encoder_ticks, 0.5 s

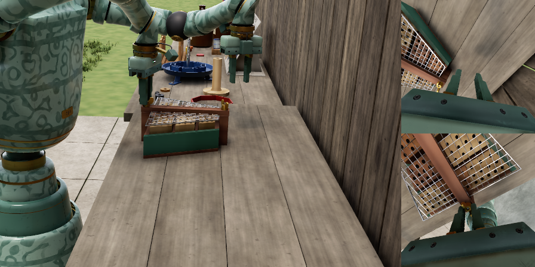R joints 123 2 -116 107 128 -71 116, 378 31 118, 0 0 -100, -4 -100 0, 16. L joints 83 23 -53 71 121 -144 -139, 600 197 163, 1 -1 -100, 81 59 0, 32. Torso joints 287. Base. Camera 911 -1284 518, -26 91 -33, 96 28 4
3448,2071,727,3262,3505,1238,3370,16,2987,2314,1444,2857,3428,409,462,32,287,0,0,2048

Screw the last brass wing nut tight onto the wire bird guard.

3510,2042,670,3266,3537,1321,3655,0,2987,2314,1444,2858,3428,409,462,32,287,0,0,2048
